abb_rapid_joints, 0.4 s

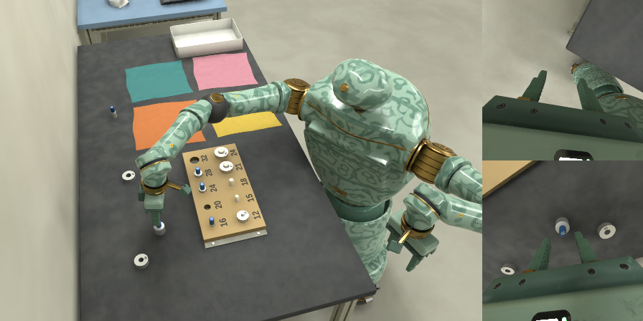R joints 127 25 -109 44 -111 109 -151, 732 -306 83, 7 -7 -99, 73 68 0, 45. L joints 141 65 -92 118 164 -135 86, 460 300 153, -1 1 -100, -34 -94 -1, 57. Torso joints 121. Base. Camera 1147 354 1078, -53 -44 -72, -64 77 0
T_ROB_R: MoveAbsJ [127.1,24.8,-109.3,43.5,-111.1,108.8,-151.3], vmax, fine, tool0;
T_ROB_R: g_MoveTo 44.9;
T_ROB_L: MoveAbsJ [140.6,64.7,-92.4,118.0,163.6,-134.7,86.5], vmax, fine, tool0;
T_ROB_L: g_MoveTo 57.4;
Set_torso [121.4];
Set_base [0.0,0.0,0.0];

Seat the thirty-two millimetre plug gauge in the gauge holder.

T_ROB_R: MoveAbsJ [125.3,25.5,-108.6,45.0,-111.2,106.5,-149.2], vmax, fine, tool0;
Set_base [0.1,0.1,0.0];
